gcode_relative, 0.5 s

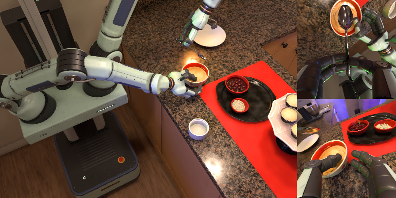R 300 571 976, -4 83 -55, 92 -19 -35, 27, tips 0 -26 176, 15 23 178, -15 23 178. L 160 580 1119, -1 -53 -85, 81 -51 31, 2, tips 0 14 158, 15 -9 160, -15 -11 159. Camera 978 26 2047, -54 23 -81, 45 89 -4

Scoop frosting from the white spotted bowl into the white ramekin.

T1 G91 G1 X0.0 Y0.0 Z0.0 A0.0 B0.0 C0.0 S26.3
T2 G91 G1 X5.1 Y-31.6 Z-0.4 A-6.0 B-0.7 C-4.6 S0.0
